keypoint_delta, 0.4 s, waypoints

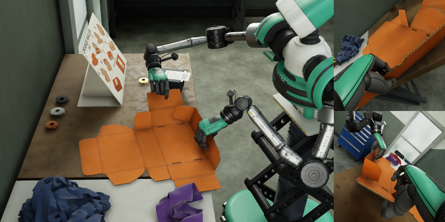R -4 937 1488, 12 89 -45, 23 -46 -86, 34, tips 15 13 109, 15 80 111, 6 44 75, -10 40 67, -21 39 60. L 144 985 1258, -12 99 0, 99 12 10, 0, tips 19 -40 123, 23 -53 125, 4 -51 123, -12 -48 120, -27 -51 109. Base. Camera 1011, 0 56 83, 100 -1 0

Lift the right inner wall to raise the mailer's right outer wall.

R519460430490506533489525534t500501500i500500500m500500500r500500500l499500500 L498509499503500500503501500t500474488i497514494m500504498r500501500l500500500 B500500500
